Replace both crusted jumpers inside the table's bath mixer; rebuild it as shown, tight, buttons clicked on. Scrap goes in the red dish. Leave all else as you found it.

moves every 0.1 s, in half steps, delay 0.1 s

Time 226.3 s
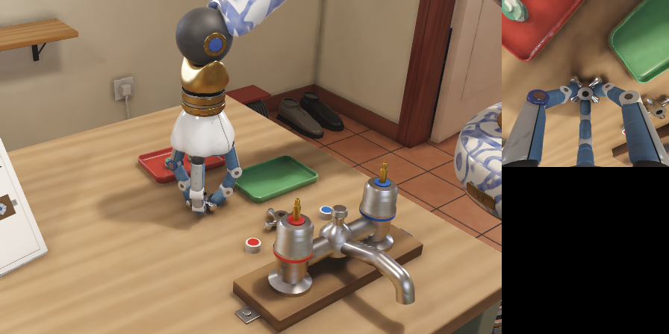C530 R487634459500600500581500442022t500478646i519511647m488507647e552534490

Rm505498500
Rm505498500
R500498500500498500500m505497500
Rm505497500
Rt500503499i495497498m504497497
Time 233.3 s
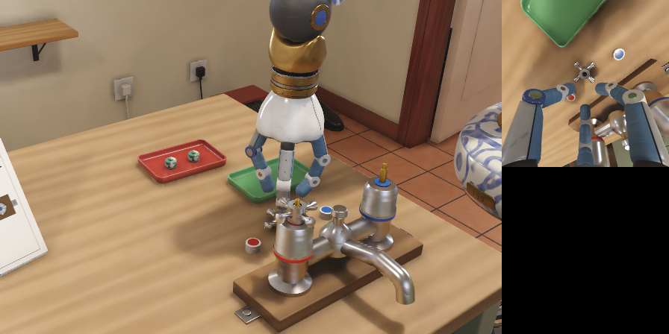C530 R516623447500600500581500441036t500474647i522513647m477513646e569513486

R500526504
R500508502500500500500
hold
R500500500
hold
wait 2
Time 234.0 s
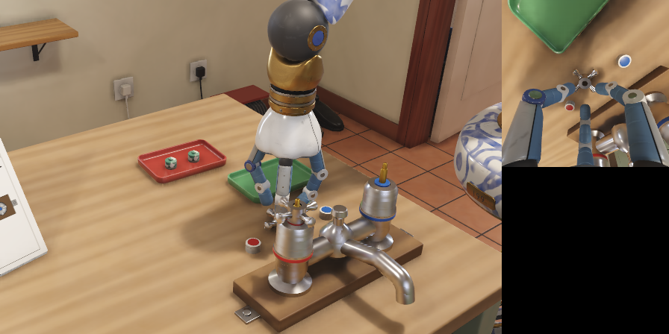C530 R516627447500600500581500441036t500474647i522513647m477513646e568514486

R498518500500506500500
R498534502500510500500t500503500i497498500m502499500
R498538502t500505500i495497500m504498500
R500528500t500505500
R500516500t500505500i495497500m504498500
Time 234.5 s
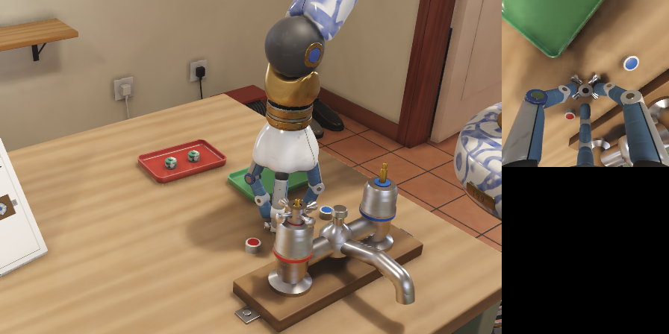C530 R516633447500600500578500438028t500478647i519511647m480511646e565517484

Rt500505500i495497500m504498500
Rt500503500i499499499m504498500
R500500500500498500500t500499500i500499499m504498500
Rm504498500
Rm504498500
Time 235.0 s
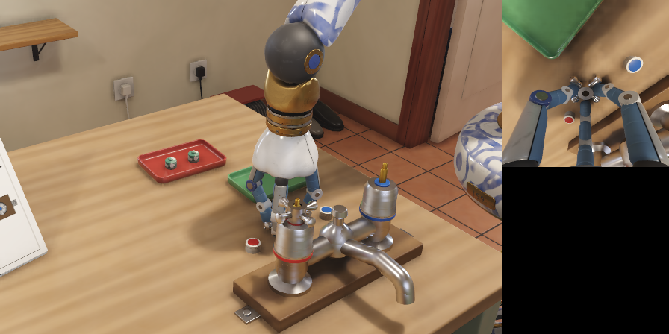C530 R516634447500600500579500438023t500479647i518511647m485509647e565518484

Rm504498500
R500498500500498500500m504498500
Rm504497500
R500500500500498500500m504497500
Rm504497500
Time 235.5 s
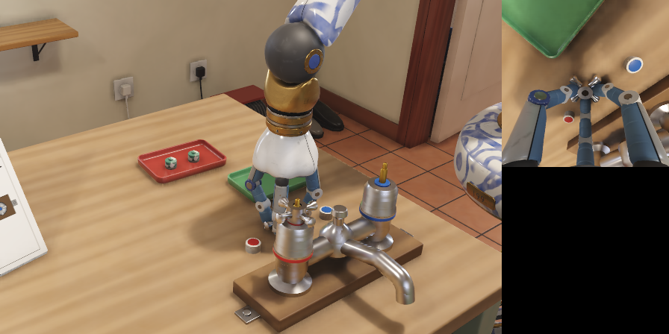C530 R516634447500600500579500439019t500479647i518511647m491505647e565518484

R500500500500498500500m505498500
Rt500501500m503499500
Rt500505498i495497498m504498497
Rt500508496i491494495m507496494
Rt500507497i491495496
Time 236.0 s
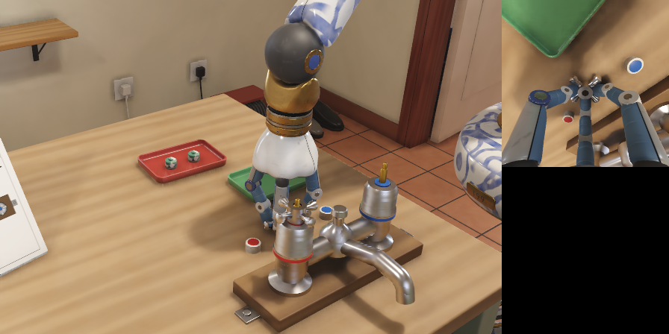C530 R516634447500600500580500440014t500480646i517510646m495503646e565518484

Rm505497496
Rm505497497
R500496500i493494497
R500482500
R502464500
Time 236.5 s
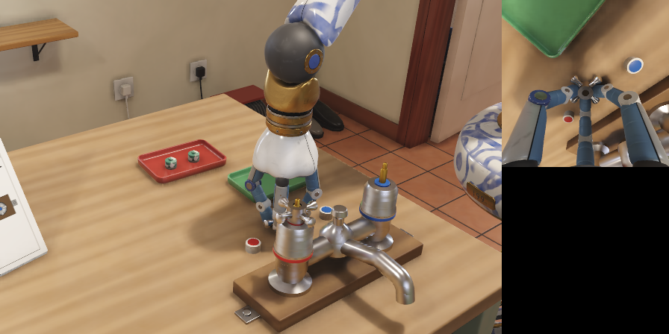C530 R516633447500600500580500440013t500480646i516510646m495503645e565517485

R506438497
R515420494
R528408487500498500500
R540408482t500508497i491493495m507497496
R553412474t500509497i490492495m508496496
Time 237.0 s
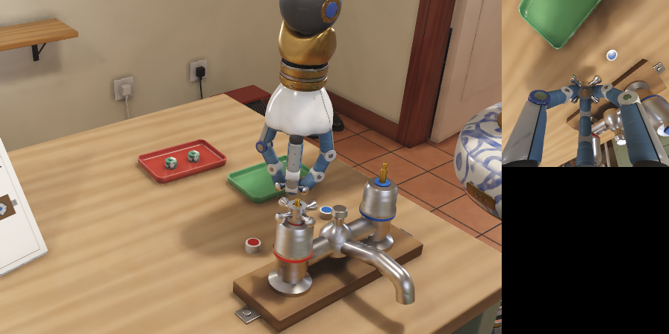C530 R521613445499600500580500441013t500481646i516510646m495503645e576507487

R564420469t500509496i490492494
R572430466
R579440465m508496495
R577456464
R570476466
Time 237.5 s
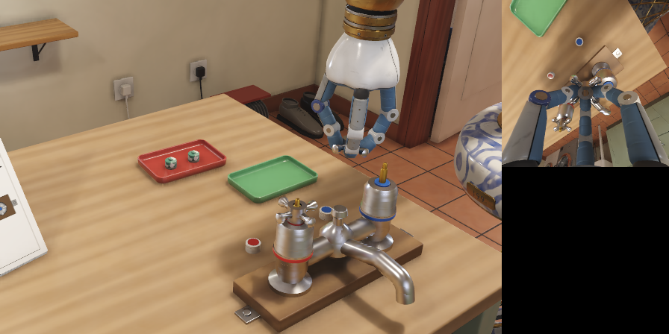C530 R539596436499600500580501440013t500481646i516510646m495503645e593497487

R549498475
R526514487
R509514495
R502506498
hold
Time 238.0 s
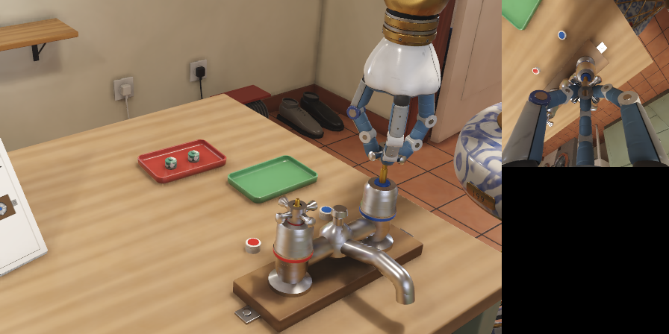C530 R546597433500600500580500440013t500481646i516510646m496503645e596496486

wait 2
R500500502
R500502504i489491494m507496496
R500504502
R502508502500498500500
R502510500
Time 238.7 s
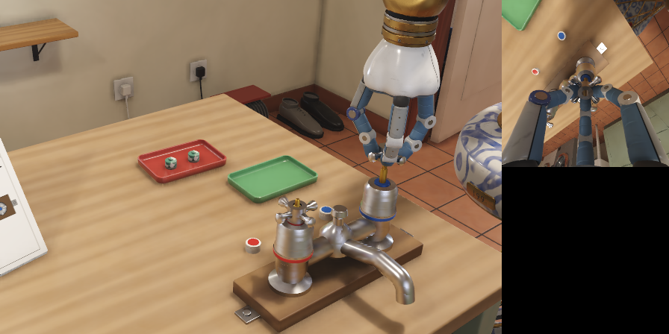C530 R546598433500600500580500441013t500481646i516510646m495503645e596497486

R500510500
R498510500
R500510500
R500510500
R500510500
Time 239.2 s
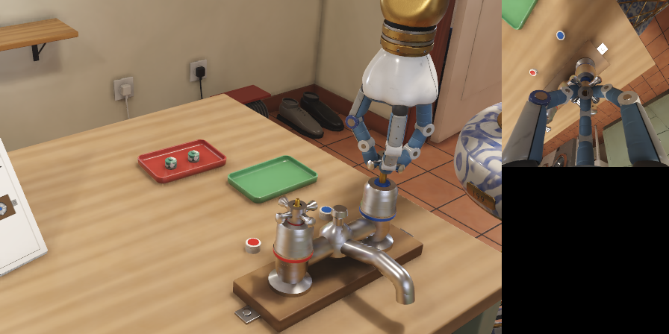C530 R547601433500600500581500441013t500481646i516510646m495503645e594497485

R500510500
R500510502
R500510502
R500512502
R500512502
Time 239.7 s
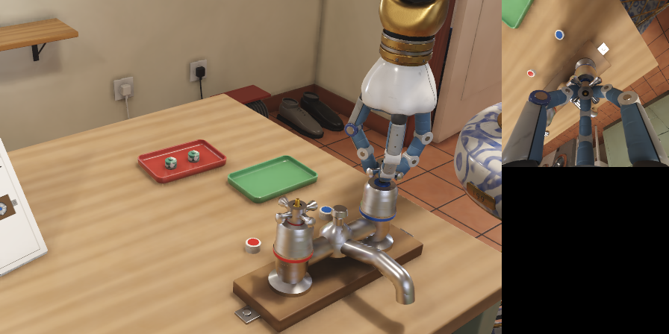C530 R546604433500600500581500441013t500481646i515510646m495503645e593498485

R500512502
R500508502
hold
hold
R500500500i491490494m507497496
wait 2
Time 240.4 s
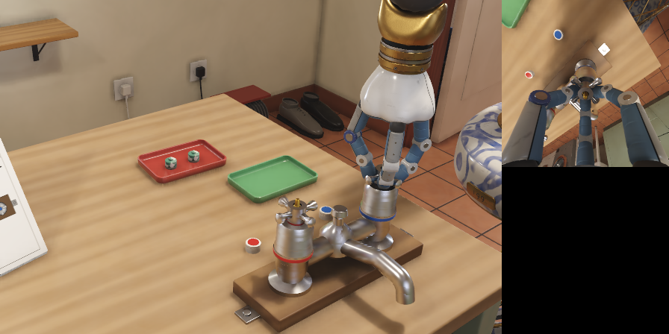C530 R546606433500600500581500441013t500481646i515510646m495503646e592498484

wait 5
Rt500506497i493493496m505498497
Rt500502499i498498499m501499499
Rt500499500i501500500m499500500
R500498502500498500500t500499500i501501500m499501500
R502482502t500498500i502501500m499501500
R500464502t500500499i500499500m500500499
R488444501t500497500i503501500m497501500
R472440501t500495500i505502500m490505500
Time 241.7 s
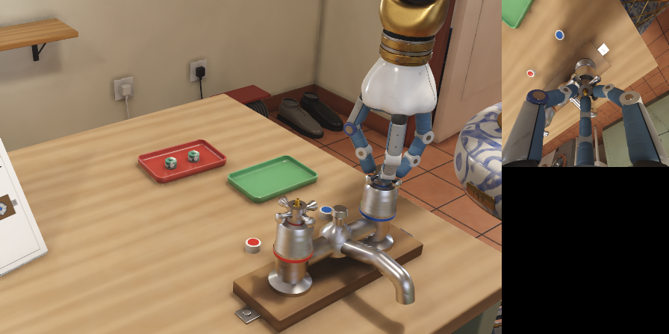C530 R546601434500600500581500442017t500479646i517511646m493504646e595497485

R441460501t500496501i504501500m486508501
R417492503t500499501
R403522503
R405542505t500501500
R413558504500502502500
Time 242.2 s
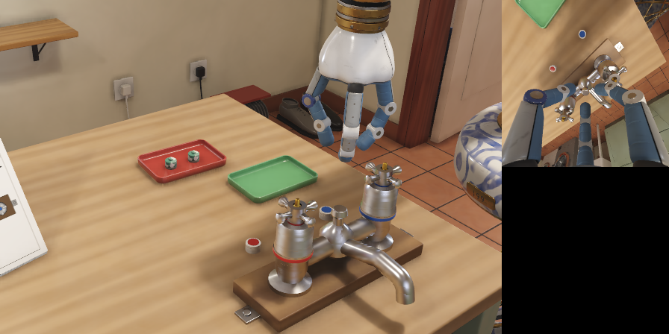C530 R528597434501600500581500442033t500475647i521513646m480512646e581504484

R421570505
R429580502
R439584503
R454586501
R468582500
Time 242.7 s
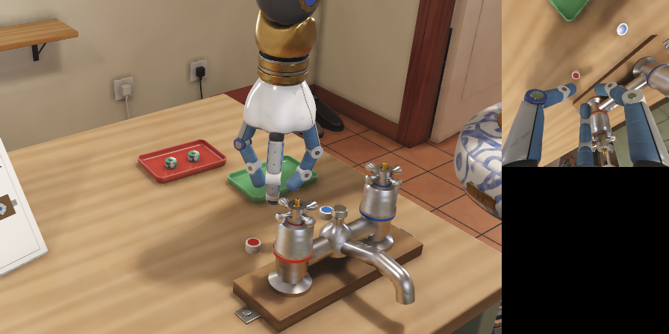C530 R509616435501600500581500441033t500476647i521513646m479512647e565519480

R482566500
R494546499
R500524500
R500510500
hold
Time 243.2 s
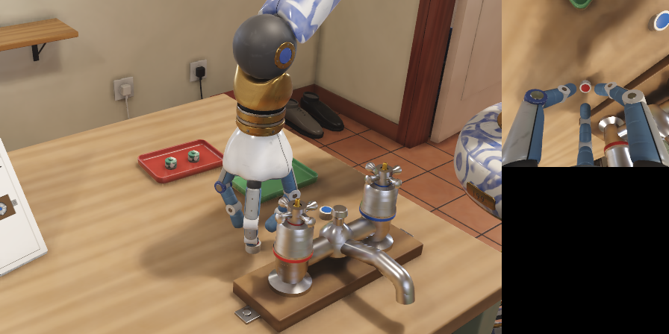C530 R506629435500600500581500441033t500476647i521513646m479512647e561524479

hold
hold
R502512504500502500500
R501526506t500503500i499499500m502499500
R502528504500502500500t500505500i497498500m504498500
R500520500t500505500
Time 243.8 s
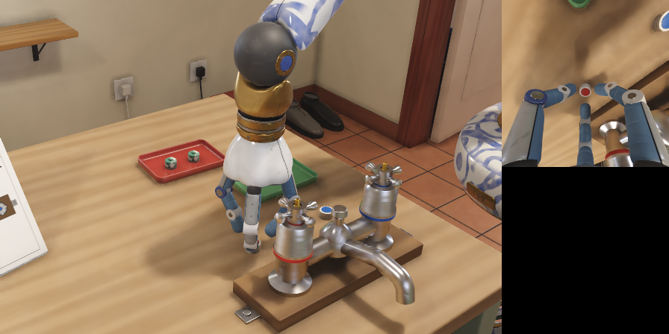C530 R506632436500600500580500441031t500477647i521512646m480512647e560526478

R500510500t500505500i497498500m504498500
Rt500505500i497498500m504497500
R500500500500498500500t500505500i497498500m504497500
Rt500505500i497498500m504497500
Rt500499500i496498501m500500499
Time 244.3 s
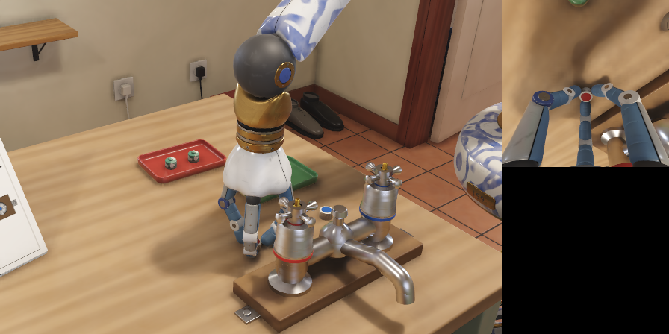C530 R506634436500600500581500441019t500484647i516510646m485509647e559526478

Rt500503498i497498498m505497497
Rt500508496i491495495m511494494
R500500500500498500500t500511495i490494494m513493494
hold
Rt500509496m511493495
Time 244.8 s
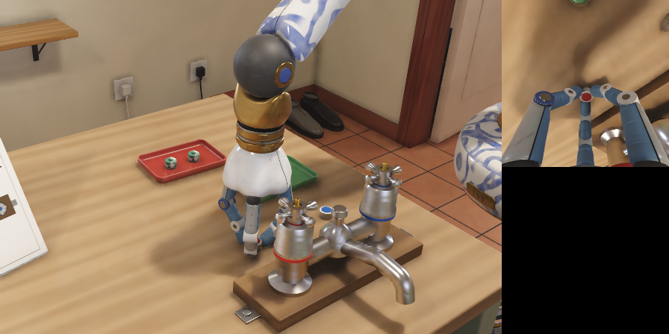C530 R506634436500600500581500442016t500486646i515509646m486508646e559526478

R500498500
R502484500i489494494
R502466500
R502442498
R503424494
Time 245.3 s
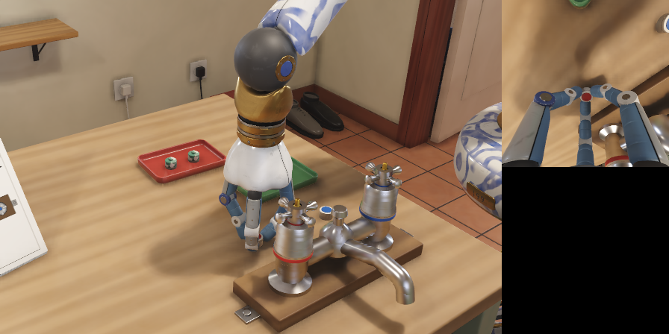C530 R507630436500600500581500442016t500486646i515509646m486508647e561523479

R505410489m512493493
R510404479t500511495i488493493m514492492
R516406468t500512494i486492492m515491491
R521410456500502498500i485492492m515491491
R526422445
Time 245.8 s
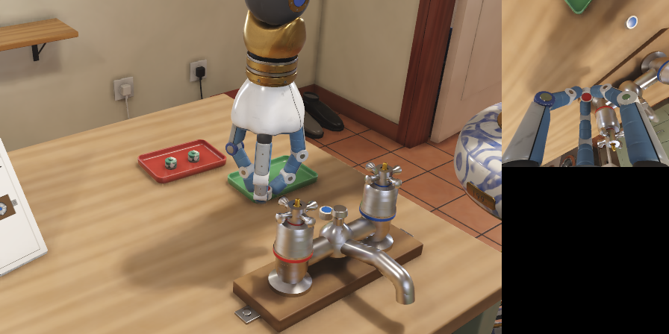C530 R509606430499600500581501441015t500486646i515509646m487508646e569515479

R532434435t500512494
R534460431
R531484437
R521506458t500508496i490494495m510494494
R508516479
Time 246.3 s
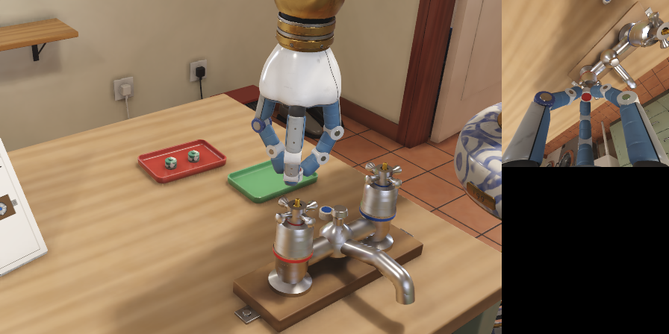C530 R517595414500600500581500441015t500486646i515509646m486508646e572515471

R503514494
R500506498
R500502500
hold
hold
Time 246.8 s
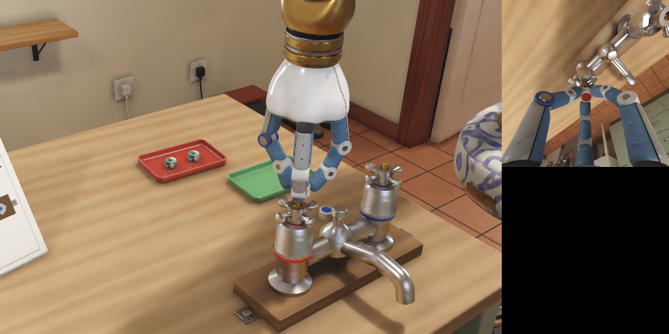C530 R518597413500600500581500441016t500486646i515509646m486508646e572515470

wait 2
R498502500
R496504500
R498508500
R500510500
R500512500
R500510500
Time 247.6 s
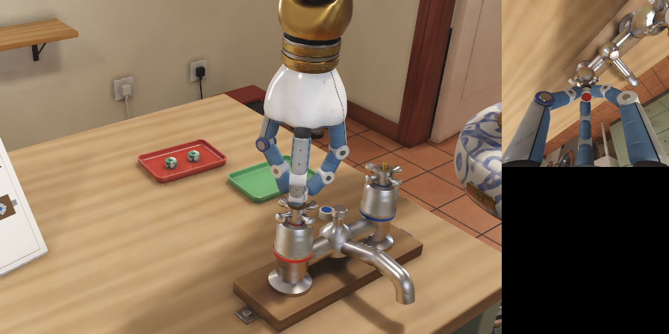C530 R517599413500600500581500441016t500486646i515509646m486508646e571516470

R500510500
R500508500
R500506500
R500508500t500510495i488493493m512493494
R500510500t500511494i487492492m514492493
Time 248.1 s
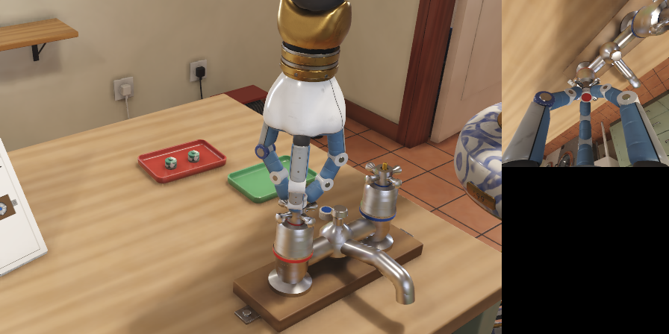C530 R517601412500600500581500441015t500486646i515509646m486508646e570517470

Rt500512494i485491492m515492492
hold
hold
R502508500
hold
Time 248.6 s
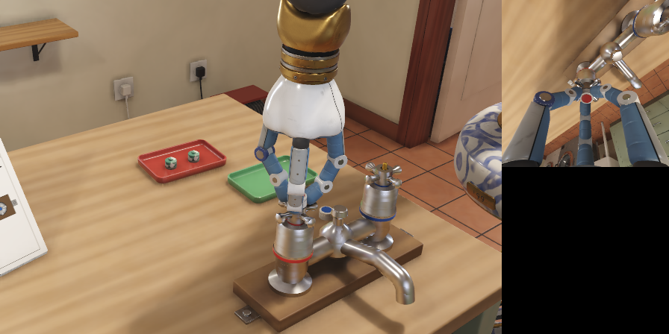C530 R517601412500600500581500441014t500486646i515508645m487507646e570517470

R502508500
hold
hold
R502506500t500506498i493495497m507496497
R502504500t500499500i499500500m501500500
R502502500500498500500i501500500m499500500
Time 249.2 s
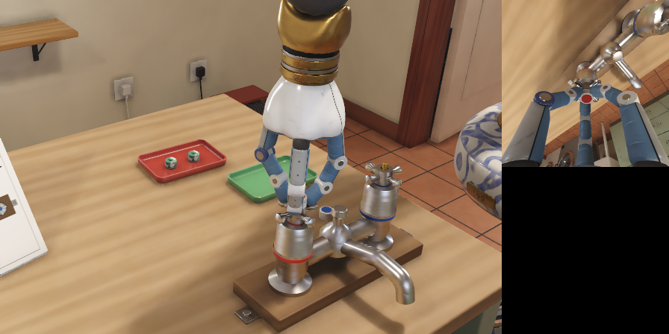C530 R517602412500600500581500441016t500486646i515509646m486508646e570517470

R500498500t500499500i501501500m499501500
R500480502t500498500i502501500m498501500
R502464504t500498500i502501500m498502500
R510460521t500492500i506503500m495503500
R517470544i504503500m495503500
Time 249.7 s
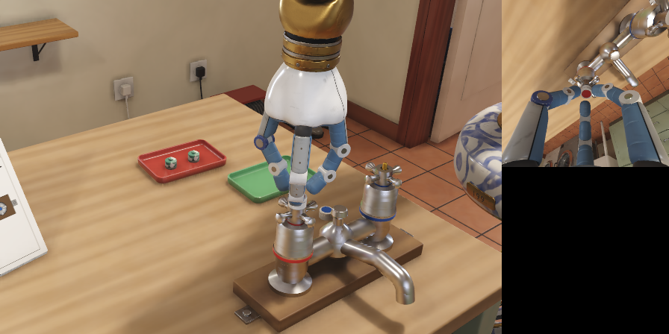C530 R518596414500600500581500442024t500481646i519511646m483510646e572514472

R524492569i502501500
R531516584
R534538590i500500501
R532548590
R531554584
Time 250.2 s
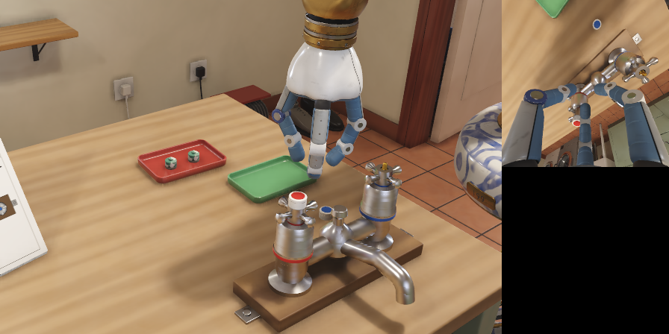C530 R525601435499600499581500442032t500476646i521512647m479512646e581504484

R529558580
R528566576
R526572569
R522572557
R515570544502502500500
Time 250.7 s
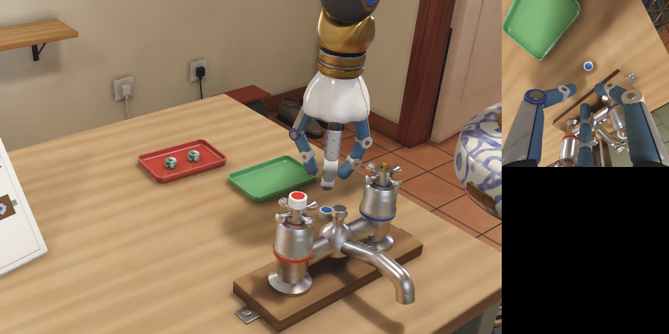C530 R532619453500600499581500442032t500476646i521512647m479512646e582503490

R509560529
R504544515
R502522504500500500500
R502508500
hold
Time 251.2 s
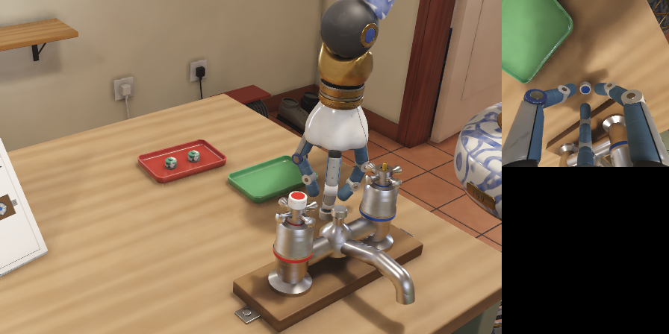C530 R534629457500600500581500441032t500476646i521512647m479512646e578506490

R500500500
hold
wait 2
R500512500
R500526500500502500500t500502501i497498500m502499501
R500528500t500504501i495497500m504498501
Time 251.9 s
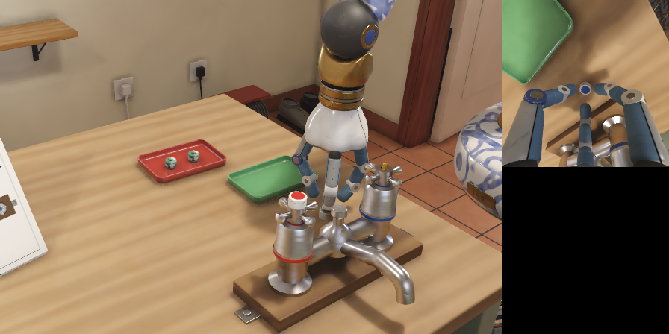C530 R534630457500600500581500441032t500476646i521512647m479512646e576507489

R500520500t500504500m504498500
R500510500t500506500i495497500m505497500
Rt500506500i495497500m505497500
Rt500505500i495497500m505497500
R500500502500498500500t500501499i498499499m502499499
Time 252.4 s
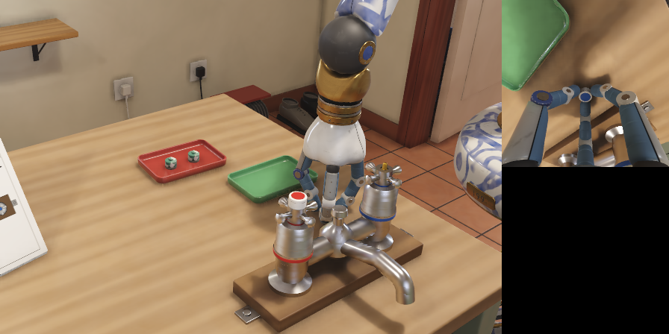C530 R533634457500600500580500440018t500483647i515508647m485509647e574508489

Rt500505497i493496496m508496496
R500500500500498500500t500510495i487492492m514492492
Rt500514494i483490490m517490490
Rt500513494
Ri484492491
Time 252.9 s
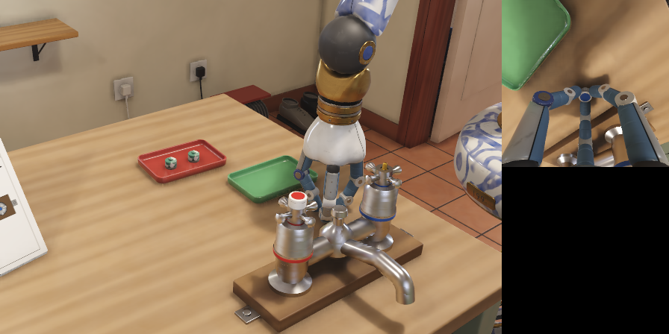C530 R534634457500600500581500441015t500485646i513507646m486508647e574508489

hold
R500498500
R500484500
R500466500
R502444498
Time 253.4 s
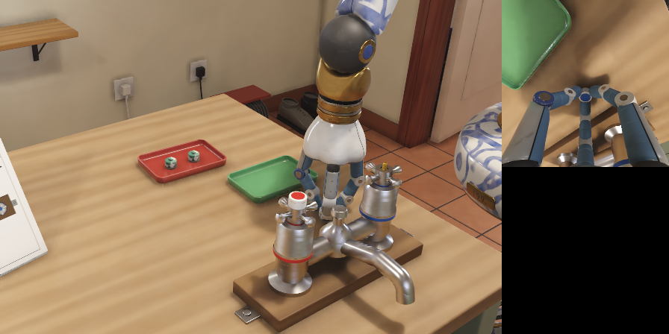C530 R533632457500600500581500441015t500485646i513507646m486508647e576507489

R505424494
R507410489
R512406481
R520406470
R525410461
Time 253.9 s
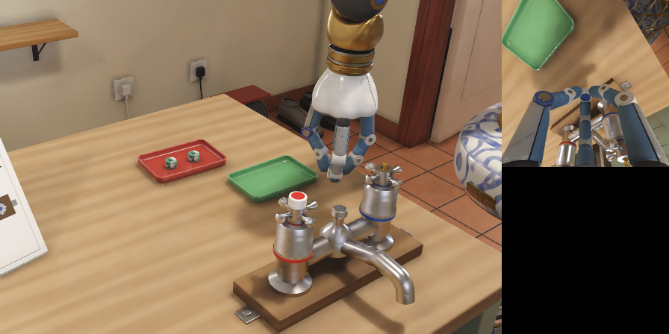C530 R535611454499600500581501441015t500485646i513507646m486508647e591498491

R532422447
R537436440
R539458436
R537482442
R525504459
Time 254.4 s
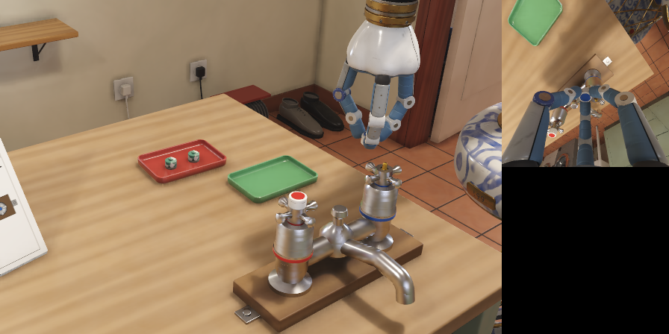C530 R544595440499600500581501441015t500485646i513508646m486508647e599495488

R512516479
R503516494
hold
hold
hold
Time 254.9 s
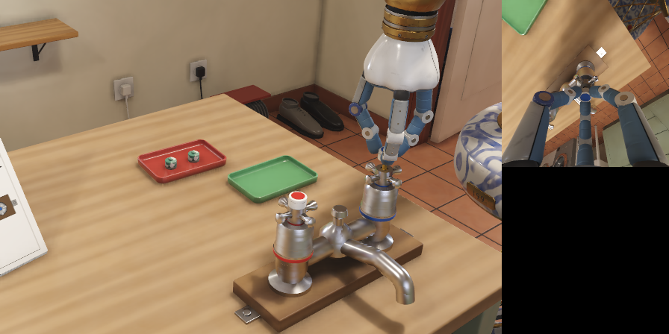C530 R547597436500600500581500441015t500485646i513508646m486508647e597496487

hold
R500500500
R500502498
R500506498
R500508500
R500510500
R500510500
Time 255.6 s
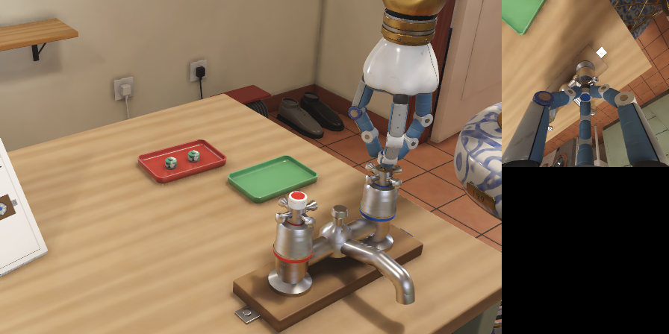C530 R547599436500600500581500441015t500485646i513508646m486508647e596496487

R500510500
R500510500
R500508500
R500508500
R500508500
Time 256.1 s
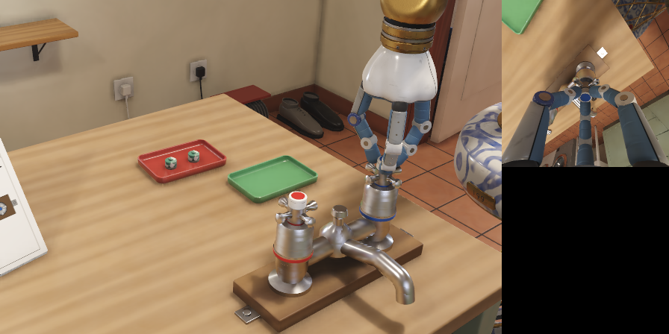C530 R547601436500600500581500441015t500485646i513507646m486508647e595497486

R500510500
hold
hold
hold
Rt500506497i491496496m510495495
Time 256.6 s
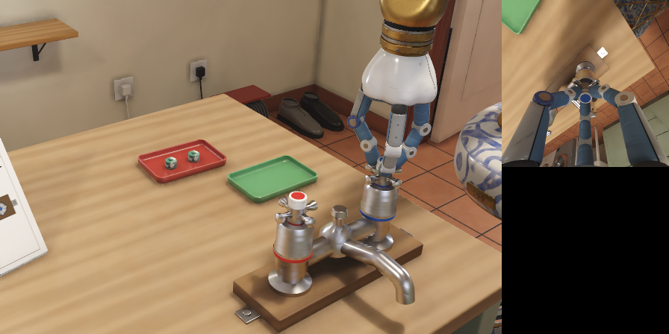C530 R547601436500600500581500441016t500484646i514508646m485508646e595497486

R500502500t500501500i499500500m501499500
Rt500499500i501500500m499500500
R500498500t500499500i501501500m499501500
R500486500500498500500t500498500i501501500m499501500
R502468502t500501500i499500500m501500500
R509446507t500496499i504502499m497502499
R519430514t500490500i509505500m492505500
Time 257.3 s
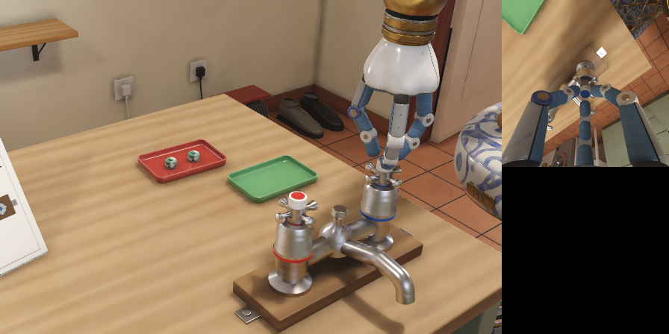C530 R547595437500600500581500442020t500482646i515509646m484509646e599495488

R524420519t500484500i514508500m487508500
R526418519500502498500t500484500i515509500m486509500
R524426517t500489500i510506500m490506500
R520436516
R515452512
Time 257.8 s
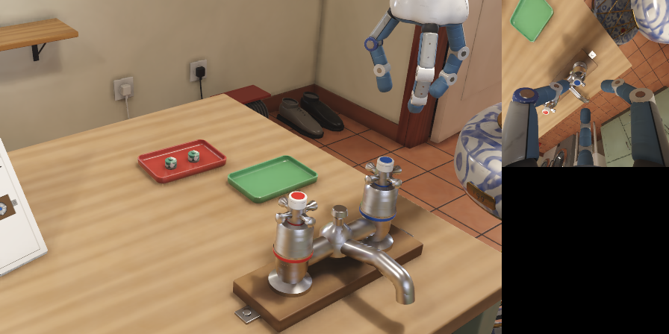C530 R554576441500600500581500441058t500463646i532518646m468518646e615491491

R509468507
hold
R500494502
hold
hold
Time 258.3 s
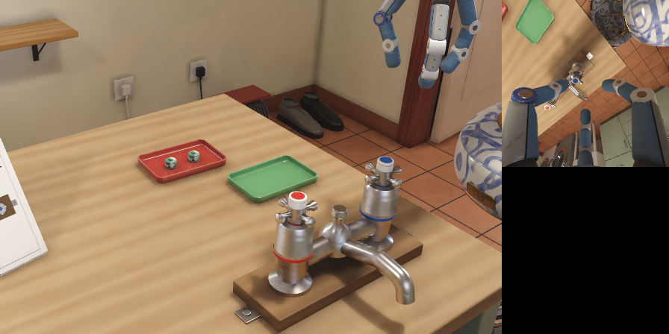C530 R555571442500600500581500441059t500462646i532519646m468519646e617491491

hold
hold
hold
hold
hold
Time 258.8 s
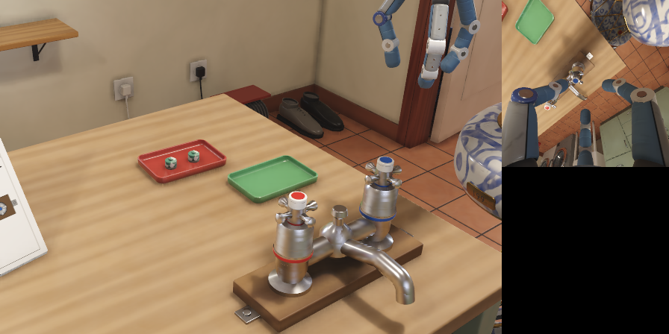C530 R555571442500600500581500441059t500462646i532519646m468519646e617491491

hold
hold
hold
hold
hold
